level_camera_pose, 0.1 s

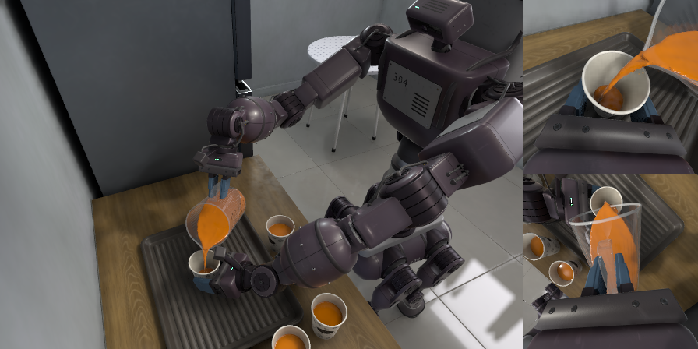R -107 581 607, -12 86 -49, -98 -1 21, 17. L -132 727 476, -87 35 33, 36 0 93, 62. Camera 777, 0 65 76, 100 0 0
R473645402488586451402499521017 L467682369413535533536500593062

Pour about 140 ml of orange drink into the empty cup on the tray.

R474644402488586451402499521000
